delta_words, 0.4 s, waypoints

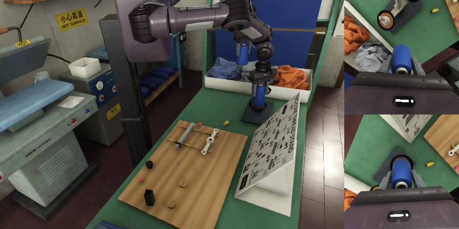R 386 577 966, 1 100 -3, -96 0 -28, 53. L 353 446 1194, 0 100 0, -96 0 -28, 52. Base. Camera 756, -5 57 82, 100 9 0

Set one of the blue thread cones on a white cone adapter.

R down 4 tipaway 0 close 10 L up 1 close 10 B500500500
